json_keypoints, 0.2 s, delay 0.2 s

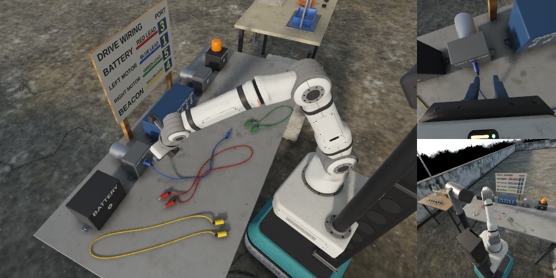R 529 435 96, 43 10 -90, 10 -99 -6, 30. Base. Camera 14 724 852, 44 -47 -77, -74 -68 -1
{"arm": {"points": [477.5, 423.2, 203.4, 526.6, 460.2, 97.4, 531.5, 410.3, 94.1]}, "base": [0.0, 0.0, 0.000]}

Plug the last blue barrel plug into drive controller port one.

{"arm": {"points": [460.0, 363.6, 212.1, 509.8, 398.2, 105.5, 500.2, 349.6, 97.1]}}
